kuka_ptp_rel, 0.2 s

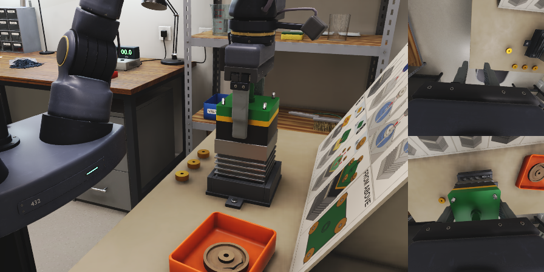R joints -35 53 2 63 -18 77 36, 510 75 116, 0 0 -100, 9 -100 0, 80. L joints -24 18 -41 86 -8 75 -8, 450 341 177, 0 0 -100, 9 -100 0, 34. Torso joints 452. Camera 691 -430 301, -42 83 -37, 89 46 0

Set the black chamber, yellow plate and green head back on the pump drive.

R: GRIP(95.7)
